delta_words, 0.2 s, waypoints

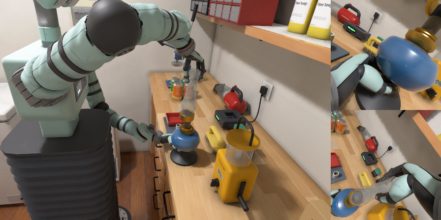R 107 260 711, 0 100 0, 85 0 52, 29, tips 11 18 104, 20 58 105, 6 61 106. L 106 577 715, 60 17 -78, -79 0 -61, 34, tips 12 -16 105, 17 -61 105, 3 -64 106. Base. Camera 622, 2 48 88, 100 -4 0

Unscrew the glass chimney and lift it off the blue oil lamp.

R up 24 near 10 close 15t502516496i499493498m499490496 L left 12 up 3 away 15 open 6t500504500i500496500m500496500 B500500500
